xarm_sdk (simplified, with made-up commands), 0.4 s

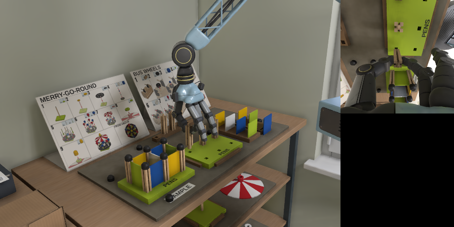R 639 356 133, -4 -2 -100, -92 -38 4, 12, tips 0 -18 174, 30 95 176, 0 17 177, -30 95 176. Camera -377 848 627, 86 -36 -36, -40 -91 -5
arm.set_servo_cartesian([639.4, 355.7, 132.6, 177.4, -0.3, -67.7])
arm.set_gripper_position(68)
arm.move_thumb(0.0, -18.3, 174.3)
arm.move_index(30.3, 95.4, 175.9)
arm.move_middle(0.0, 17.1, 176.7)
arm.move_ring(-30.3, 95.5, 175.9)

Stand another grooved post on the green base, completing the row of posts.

arm.set_servo_cartesian([640.1, 355.1, 127.4, 176.7, -0.1, -67.2])
arm.set_gripper_position(0)
arm.move_thumb(0.0, 12.9, 157.7)
arm.move_index(30.3, 95.2, 176.0)
arm.move_middle(0.0, -29.4, 147.3)
arm.move_ring(-30.3, 95.3, 176.0)
